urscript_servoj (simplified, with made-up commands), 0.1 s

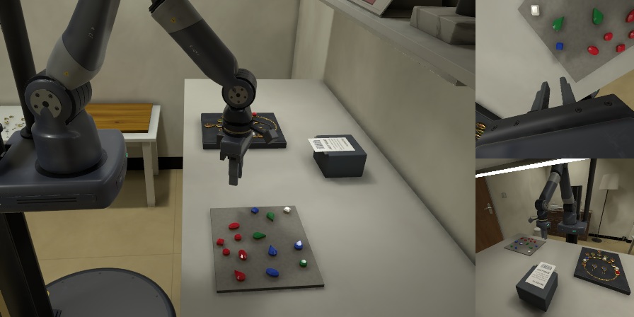R joints 12 37 101 0 43 11, 452 -82 900, 0 0 -100, -40 -92 0, 24. Torso joints 526. Base. Camera 335 -870 1428, 13 85 -51, 99 -12 4
servoj([0.2085, 0.6403, 1.7550, 0.0058, 0.7439, 0.1957])
rq_move(200)
set_torso([0.526])
set_base([0.000, 0.000, 0.0000])

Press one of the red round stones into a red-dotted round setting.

servoj([0.3574, 0.6484, 1.7417, 0.0054, 0.7501, 0.1256])
